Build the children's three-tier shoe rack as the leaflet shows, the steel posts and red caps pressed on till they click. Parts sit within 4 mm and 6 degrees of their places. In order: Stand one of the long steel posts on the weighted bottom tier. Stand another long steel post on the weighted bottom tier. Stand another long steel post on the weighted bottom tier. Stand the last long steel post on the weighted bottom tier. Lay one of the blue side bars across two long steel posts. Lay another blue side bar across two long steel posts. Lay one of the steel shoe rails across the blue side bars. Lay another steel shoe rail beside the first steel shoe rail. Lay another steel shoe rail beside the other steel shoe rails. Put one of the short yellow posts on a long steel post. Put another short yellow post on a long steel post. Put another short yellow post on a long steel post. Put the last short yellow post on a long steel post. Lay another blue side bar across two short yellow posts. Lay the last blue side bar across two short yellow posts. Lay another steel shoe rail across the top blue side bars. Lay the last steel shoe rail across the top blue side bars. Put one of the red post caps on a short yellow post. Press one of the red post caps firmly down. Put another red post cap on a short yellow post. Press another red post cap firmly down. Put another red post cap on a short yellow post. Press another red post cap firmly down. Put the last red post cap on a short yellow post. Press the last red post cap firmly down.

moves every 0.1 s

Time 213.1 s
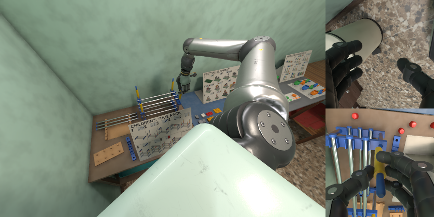C552 R538635402499600500548501412011t500485644i523504644m500513644r477505644e586542350 L481770133502591458526540588050t500534645i523467647m500467647r477467647e456633178 E459552

hold
R500498499501500500500
hold
R500499498
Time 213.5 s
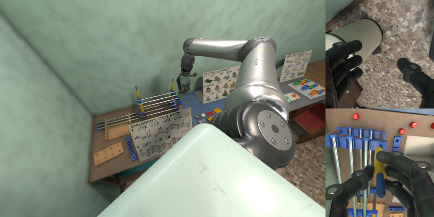C552 R538635402499600501548501412011t500485644i523504644m500513644r477505644e586542350 L481770133502591458526540588050t500534645i523467647m500467647r477467647e456633178 E459552

R499503498499500499500
R497506498498500498500
R497507498498500498500
R498506498498500499500
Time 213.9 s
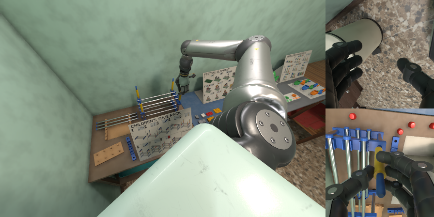C552 R538638401501600498548498412011t500485644i523504644m500513644r477505644e583542351 L482770133502591458526540588050t500534645i523467647m500467647r477467647e456633178 E459552

R499506498
R500506498
R501506498
R500507498
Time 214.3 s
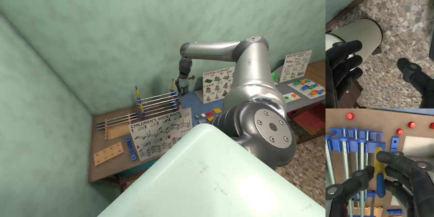C552 R538641401501600497548497412011t500485644i523504644m500513644r477505644e582543352 L481770133502591458526540588050t500534645i523467647m500467647r477467647e456633178 E459552

R499509499
R500509499
R500505498
hold
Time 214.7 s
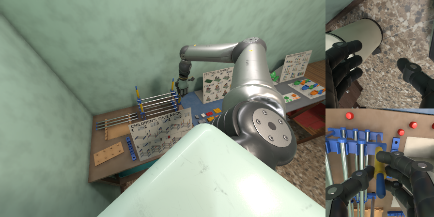C552 R537644401501600498548497412011t500485644i523504644m500514644r477505644e581544353 L481770133502591458526540588050t500534645i523467647m500467647r477467647e456633178 E459552

Rt500497501
Rt500495502
Rt500497501m500484493
Rt500504499m500499500
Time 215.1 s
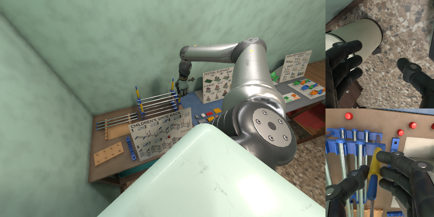C552 R538645401501600498548497412012t500477647i523504644m500507641r477505644e581544353 L482770133502591458526540588050t500534645i523467647m500467647r477467647e456633178 E459552

Rt500507498m500507503
Ri500501500r500501500
Rt500505498i500502500m500505501r500502500
Rt500502499
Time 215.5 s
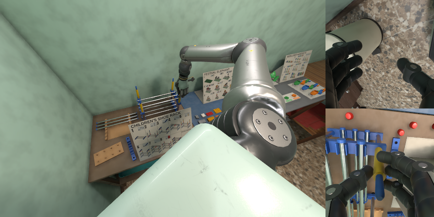C552 R537645401501600498548497412015t500482645i523505644m500515644r477506644e581544352 L482770133502591458526540588050t500534645i523467647m500467647r477467647e456633178 E459552

Rt500499499i500504500m500503500r500504500
Rt500493499i500510501m500509501r500510501
R500498499t500489500i500517502m500515502r500517502
Rt500490500i500517502r500517502
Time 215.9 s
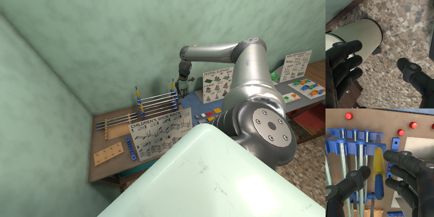C552 R538645401501600498548497412032t500476645i523517645m500525646r477518646e581544352 L481770133502591458526540588050t500534645i523467647m500467647r477467647e456633178 E459552

Rm500508501
Ri500507501m500502501
Rm500499500r500503500
Rm500498500
R500497498m500497500
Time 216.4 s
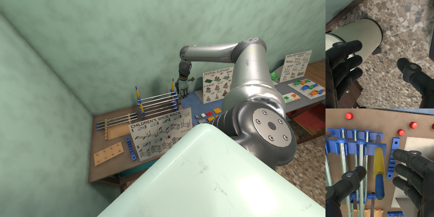C552 R537645401501600498548497412040t500471645i523527647m500529646r477526646e581544352 L481770133502591458526540588050t500534645i523467647m500467647r477467647e456633178 E459552

R500491498
R500484499
R500477499
R499473497
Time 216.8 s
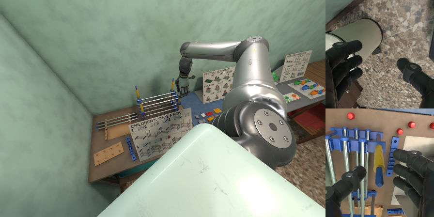C552 R537638401501600498548497412038t500471645i523527647m500527646r477527646e582543352 L481770133502591458526540588050t500534645i523467647m500467647r477467647e456633178 E459552

R496474492500501500500e504491497
R492479486500502500500
R485497476500503500500
R479516467500505500500
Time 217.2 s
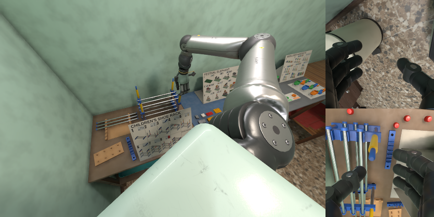C552 R534632396501600498545498411038t500471645i523527647m500527646r477527646e585541350 L481770133502591458526540588050t500534645i523467647m500467647r477467647e456633178 E459552

R476529464501506500500
R477536465501506500500
R482543471500506501500
R487549479500505501500
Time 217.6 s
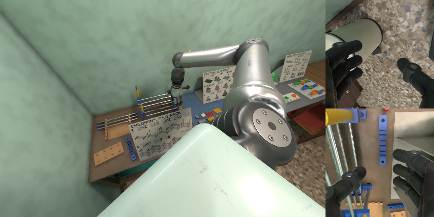C552 R524648382501600499537499407038t500471645i523527647m500527646r477527646e582545352 L482770133502591458526540588050t500534645i523467647m500467647r477467647e456633178 E459552

R492553486501504501500
R495555491501503501500
R498553495
R499548498501501501500
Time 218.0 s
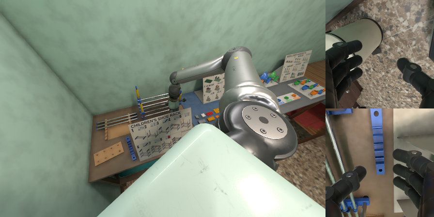C552 R522672378501600499533499405038t500471645i523527647m500527646r477527646e574553355 L482770133502591458526540588050t500534645i523467647m500467647r477467647e456633178 E459552

R500542499501501501500e488524502
R501534499e490522501
R501525499500501500500
R500516499
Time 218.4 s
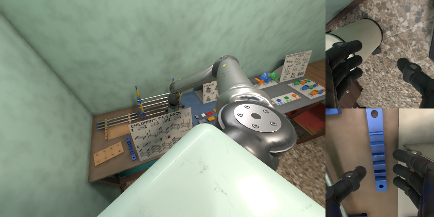C552 R522687378500600499531499405038t500471645i523527647m500527646r477527646e569562356 L481770133502591458526540588050t500534645i523467647m500467647r477467647e455633177 E459552

R500507499
hold
hold
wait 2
R499499499
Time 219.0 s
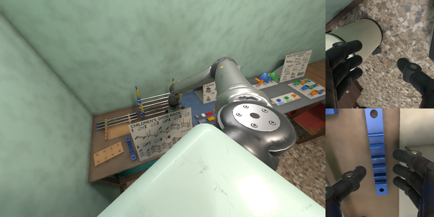C552 R522689378500600500531500405038t500471645i523527647m500527646r477527646e568563357 L482770133502591458526540588050t500534645i523467647m500467647r477467647e455633178 E459552

hold
hold
hold
R498507499
R496515500
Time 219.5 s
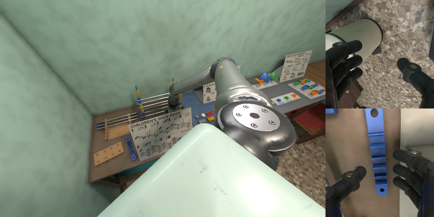C552 R521691378500600500531500405038t500471645i523527647m500527646r477527646e567564357 L482770133502591458526540588050t500534645i523467647m500467647r477467647e455633178 E459552

R497520500501499500500
R499520499
R501516498500500500500
R500510498
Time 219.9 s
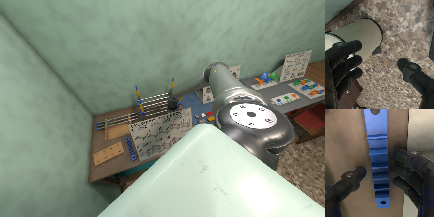C552 R521699378500600500532500405038t500471645i523527647m500527646r477527646e562569357 L482770133502591458526540588050t500534645i523467647m500467647r477467647e455633177 E459552

R501505499
R500501499
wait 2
Rt500501500i500498500m500499500r500499500
Rt500504500i500495500m500495500r500495500
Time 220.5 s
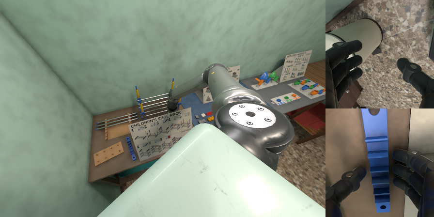C552 R521701378500600500532500405038t500471645i523527647m500527646r477527646e562570357 L482770133502591458526540588050t500534645i523467647m500467647r477467647e455633178 E459552

Rt500508500i500495500m500492500r500492500
Rt500510500i500495500m500495500r500494500
Rt500504500i500495500m500495500r500496500
Rt500504500i500495500m500496500r500496500
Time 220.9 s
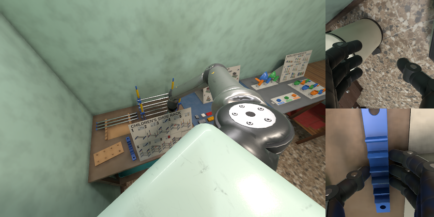C552 R521701378500600500532500405025t500479645i523521647m500521647r477520646e562570357 L482770133502591458526540588050t500534645i523467647m500467647r477467647e455633178 E459552

Rt500505498i500497499m500497499r500497499
Rt500518493i500492497m500492497r500491497
R500497499t500528486i500486495m500486495r500486495
R500490499t500528486i500486495m500486495r500486495
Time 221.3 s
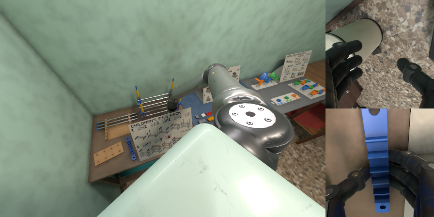C552 R521701378500600500532500405021t500481644i523519646m500519646r477519646e562570357 L482770133502591458526540588050t500534645i523467647m500467647r477467647e455633178 E459552

R500481499500501500500i500485494m500484494r500484494
R500469499500503500500t500526487
R500459499500505500500
R500448500500507500500
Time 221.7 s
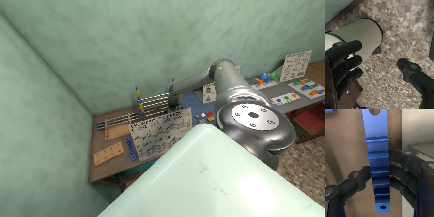C552 R521689378500600500528500404020t500481644i523519646m500519646r477519646e568563356 L482770133502591458526540588050t500534645i523467647m500467647r477467647e455633177 E459552

R500442499500509500500e523472496
R500439500500510500500
R500439502500512500500
R502439506499516499500
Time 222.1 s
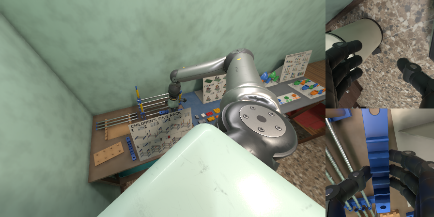C552 R521663379499600501512501401020t500481644i523519646m500519646r477519646e579553354 L482770133502591458526540588050t500534645i523467647m500467647r477467647e456633178 E459552

R504440512499521499500
R505446520499527500500
R506451527499531500500e501485499
R508460529499533500500e494482502
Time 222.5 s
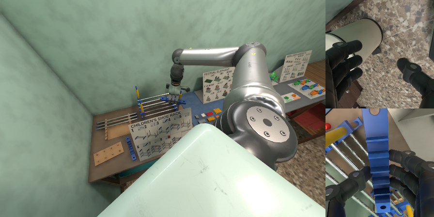C552 R523639387499600500474500403020t500481644i523519646m500519646r477519646e583546352 L481770133502591458526540588050t500534645i523467647m500467647r477467647e456633178 E459552

R508465531500534500500e491480503 Le501500500
R508471532500534500500e488481504
R508473534500533500500e485483505
R509474536500533499500e482486506
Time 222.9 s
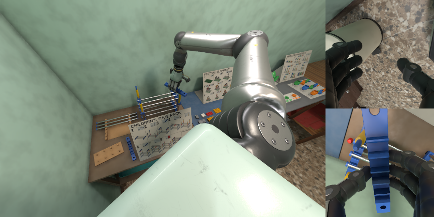C552 R527626402499600500429499429020t500481644i523519646m500519646r477519646e578538353 L481770133502591458526540588050t500534645i523467647m500467647r477467647e456633178 E459552

R510477537500532499500e477486507
R509489535500527500500e476490507
R507501531501520500500
R505511519501512500500
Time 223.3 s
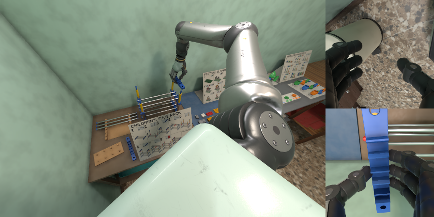C552 R531621418499600500407499464020t500481644i523519646m500519646r477519646e568534357 L482770133502591458526540588050t500534645i523467647m500467647r477467647e456633178 E459552

R502513506501505500500
R501508500
hold
R500498498
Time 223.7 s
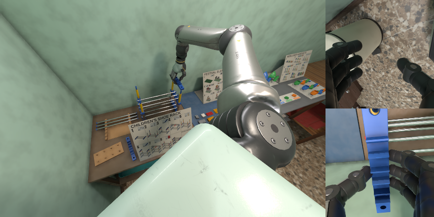C552 R531626420499600501405500468020t500481644i523519646m500519646r477519646e566536357 L482770133502591458526540588050t500534645i523467647m500467647r477467647e456633177 E459552

hold
R500499498
R500502497500500501500
R501505497499501502500
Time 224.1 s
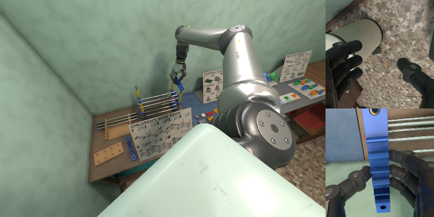C552 R531626420499600501405499468020t500481644i523519646m500519646r477519646e567537357 L482770133502591458526540588050t500534645i523467647m500467647r477467647e456633177 E459552

R501506497
R500505498500500501500
R500506498t500525488
R500506498
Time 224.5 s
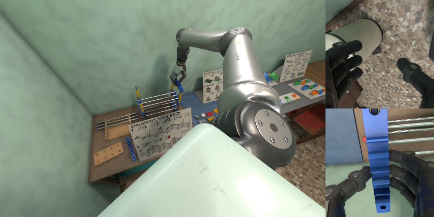C552 R532629419497600500405497468020t500481644i523519646m500519646r477519646e568538357 L482770133502591458526540588050t500534645i523467647m500467647r477467647e456633177 E459552

R500506498
R500507498
R500510498
R500512499
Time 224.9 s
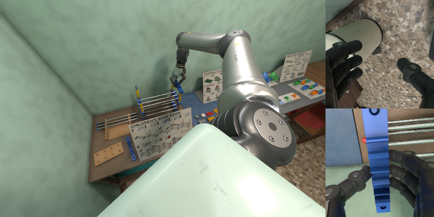C552 R532633419497600500405497468020t500481644i523519646m500519646r477519646e567540357 L482770133502591458526540588050t500534645i523467647m500467647r477467647e456633177 E459552

R500512499
R499510498
R499505498
hold
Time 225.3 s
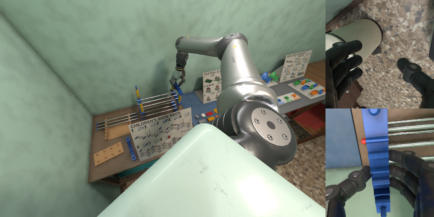C552 R531638419497600500405497468020t500481644i523519646m500519646r477519646e567542358 L482770133502591458526540588050t500534645i523467647m500467647r477467647e456633177 E459552

hold
Rt500513495i500492497m500492497r500492497
Rt500500499i500499500m500499500r500499500
Rt500499500i500501500m500501500r500501500
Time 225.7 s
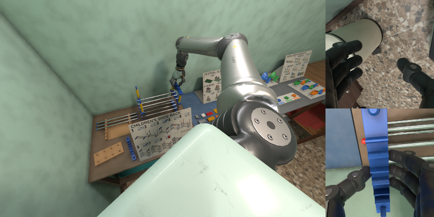C552 R532638420497600500405497468022t500480644i523519646m500519646r477519646e567542358 L482770133502591458526540588050t500534645i523467647m500467647r477467647e456633178 E459552

hold
Rt500501500i500501500m500501500r500501500
Rt500499500i500501500m500501500r500501500
Rt500496500i500505500m500505500r500505500
Rt500492501i500507500m500507500r500507500
Ri500505500m500505500r500505500
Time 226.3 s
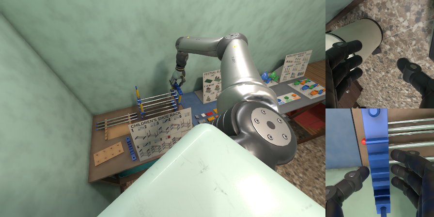C552 R532638419497600500405497468034t500474644i523525646m500525646r477525646e567542358 L482770133502591458526540588050t500534645i523467647m500467647r477467647e456633177 E459552

Rt500496501
hold
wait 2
R500498499
R500494499
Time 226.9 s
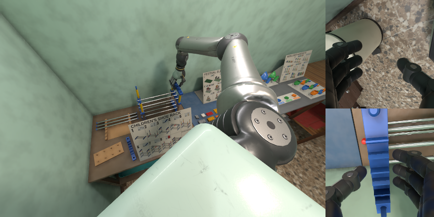C552 R532638419497600500405497468038t500472645i523527647m500527646r477527646e567542358 L482770133502591458526540588050t500534645i523467647m500467647r477467647e456633177 E459552

R500486498
R500478498
R499471498
R495466494
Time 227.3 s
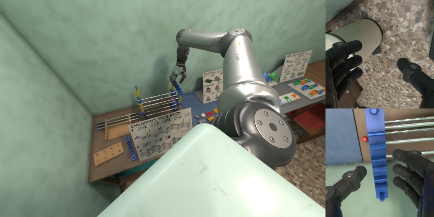C552 R531628419497600500405497468038t500472645i523527647m500527646r477527646e568539357 L482770133502591458526540588050t500534645i523467647m500467647r477467647e456633177 E459552

R488460488500499500500e502482497
R478462480e501481497
R466471470500499499500e498481497
R459485463500499498500e493486499
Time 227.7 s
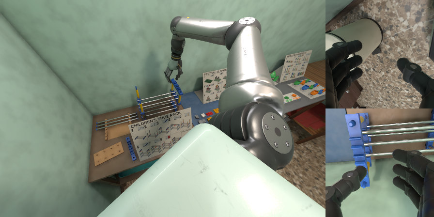C552 R519614410498600501406498467038t500472645i523527647m500527646r477527646e569531356 L482770133502591458526540588050t500534645i523467647m500467647r477467647e456633178 E459552

R456497461500499498500e488493502
R455506460500498499500e484497504
R456511461499498499500e479494504
R457513461499498499500e473492504
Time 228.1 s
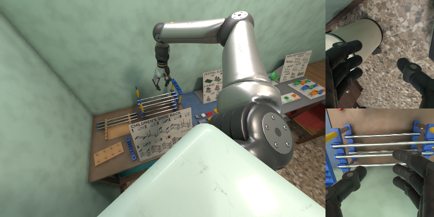C552 R500618393501600501406501465038t500472645i523527647m500527646r477527646e562528357 L482770133502591458526540588050t500534645i523467647m500467647r477467647e456633178 E459552

R456512461500498499500
R455512460500498499500
R456512461500498499500
R456512461500498499500
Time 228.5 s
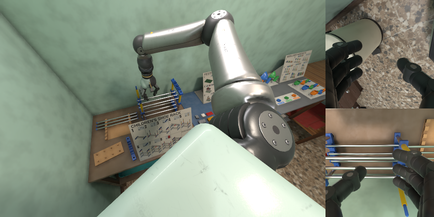C552 R481623377503600502408503462038t500472645i523527647m500527646r477527646e548528359 L482770133502591458526540588050t500534645i523467647m500467647r477467647e456633178 E459552

R456512461500499499500e456502500
R456513460500498498500e453501497
R457513460e450504494
R457513461501498499500
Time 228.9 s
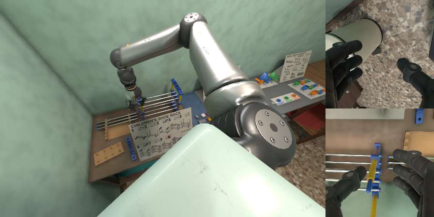C552 R461630360506600502409506460038t500472645i523527647m500527646r477527646e527529358 L482770133502591458526540588050t500534645i523467647m500467647r477467647e456633178 E459552

R457513461501498499500
R458516463500498499500
R460522464500498499500
R463530466
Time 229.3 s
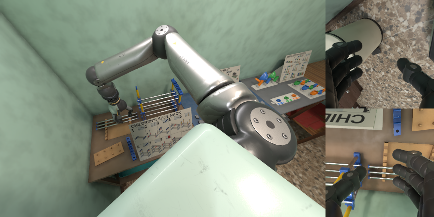C552 R445637346508600503410508457038t500472645i523527647m500527646r477527646e505535352 L482770133502591458526540588050t500534645i523467647m500467647r477467647e457633178 E459552

R468537471501499500500e457524478
R475545477e464527479
R484550485500499500500e474534483
R492554492e483543487
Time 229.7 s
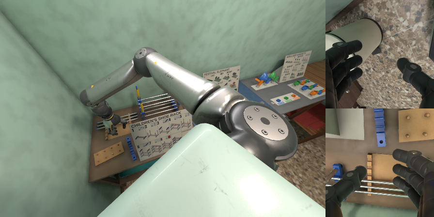C552 R433656336509600504411510456038t500472645i523527647m500527646r477527646e490548343 L482770133502591458526540588050t500534645i523467647m500467647r477467647e457633178 E459552

R498556497e489542487 Le499500500
R501551500
R502543499
R502533500501499500500
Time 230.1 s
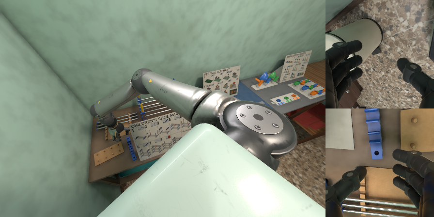C552 R432681335509600504411510456038t500472645i523527647m500527646r477527646e485564337 L482770133502591458526540588050t500534645i523467647m500467647r477467647e457633178 E459552

R501526499
R503519499
R507513498
R511507497
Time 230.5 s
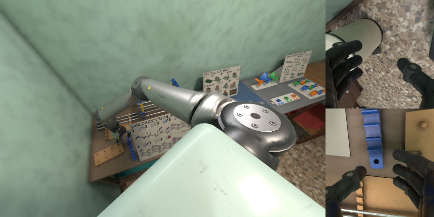C552 R434689335510599504411510455038t500472645i523527647m500527646r477527646e485571335 L482770133502591458526540588050t500534645i523467647m500467647r477467647e457633178 E459552

R513503496
R510501497
R505500498
hold
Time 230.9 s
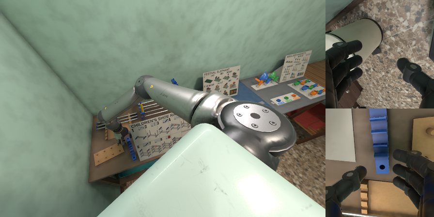C552 R437689334509599504411510455038t500472645i523527647m500527646r477527646e487571337 L482770133502591458526540588050t500534645i523467647m500467647r477467647e457633178 E459552

hold
hold
hold
R502499500
R503500501
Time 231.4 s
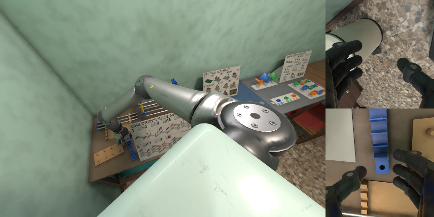C552 R437689334509599504411510455038t500472645i523527647m500527646r477527646e487571337 L482770133502591458526540588050t500534645i523467647m500467647r477467647e457633178 E459552

hold
hold
hold
R499507501
R498515503
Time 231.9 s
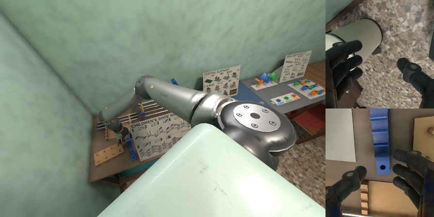C552 R437690334509599504411510455038t500472645i523527647m500527646r477527646e487572336 L482770133502591458526540588050t500534645i523467647m500467647r477467647e457633178 E459552

R499520502
R500521501
R501517500
R502511500
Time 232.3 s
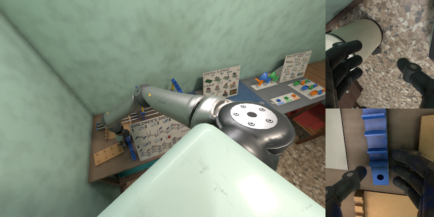C552 R437700335510599504411510455038t500472645i523527647m500527646r477527646e485579332 L482770133502591458526540588050t500534645i523467647m500467647r477467647e457633178 E459552

R501504500
R501501499
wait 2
Rt500504500i500497500m500497500r500497500
Rt500507500i500493500m500493500r500494500
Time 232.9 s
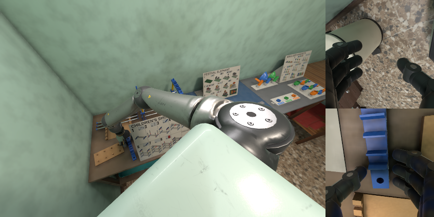C552 R436701335509599504411510455037t500472645i523526646m500526646r477526646e485580331 L482770133502591458526540588050t500534645i523467647m500467647r477467647e457633178 E459552

Rt500505500m500490500r500491500
Rt500505500m500495500r500496500
Rt500505500i500495500m500496500r500496500
Rt500506498i500498499m500498499
